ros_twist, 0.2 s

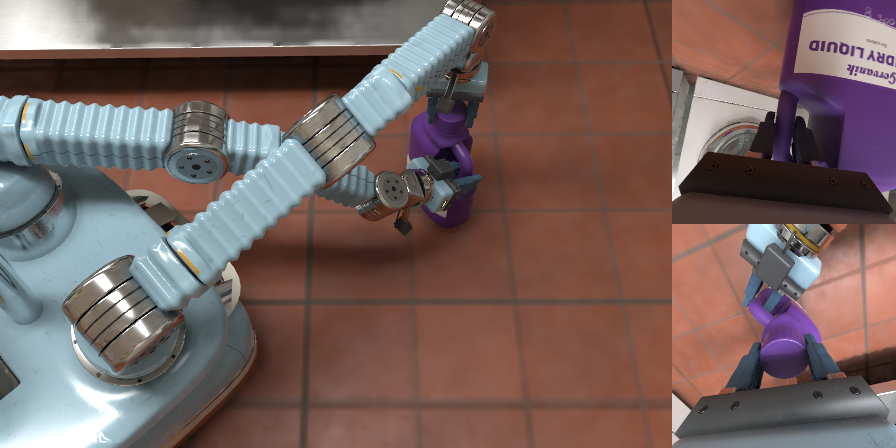R 716 -201 270, 0 0 -100, -60 80 0, 57. L 704 -266 162, 87 -18 -46, 20 98 0, 26. Camera 5 -682 1341, 33 38 -86, 72 -70 -3

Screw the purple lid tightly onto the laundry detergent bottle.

right_twist: {linear: {x: 0.000, y: -0.001, z: -0.001}, angular: {x: 0.00, y: 0.01, z: -2.04}}
right_gripper: {position: 0.048}
left_twist: {linear: {x: 0.000, y: 0.000, z: 0.000}, angular: {x: 0.00, y: 0.00, z: 0.00}}
left_gripper: {position: 0.000}
